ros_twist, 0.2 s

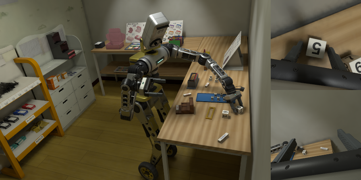R 363 -385 397, 92 38 -10, 36 -91 -18, 110. L 649 120 26, 46 -18 -87, -36 -93 0, 67. Base. Camera 995 -1326 1009, -58 66 -47, 79 60 -14

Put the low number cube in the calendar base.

right_twist: {linear: {x: 0.000, y: 0.000, z: 0.000}, angular: {x: 0.00, y: 0.00, z: 0.00}}
right_gripper: {position: 0.110}
left_twist: {linear: {x: 0.003, y: -0.002, z: 0.002}, angular: {x: 0.00, y: 0.00, z: 0.00}}
left_gripper: {position: 0.027}
cmd_vel: {linear: {x: 0.000, y: 0.000}, angular: {z: 0.00}}
